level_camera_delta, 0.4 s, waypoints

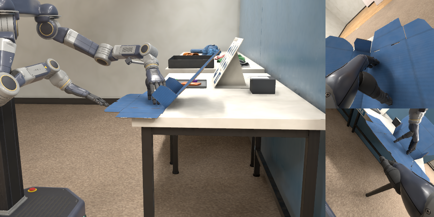R -351 343 1528, 8 100 2, 96 -9 27, 28, tips 55 104 74, 26 140 101, 4 153 102, -18 145 98, -40 123 85. L -49 296 1551, 1 100 -2, -26 2 97, 96, tips 15 12 123, 21 -106 124, 4 -107 124, -12 -107 122, -28 -103 103. Base. Camera 1090, 0 21 98, 100 1 0

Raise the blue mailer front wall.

R503525506500500500501t500500500i501503496m500500500r500500500l500500500 L499510502502500501500t500500500i500500500m499501502r500500500l500498500 B500500500
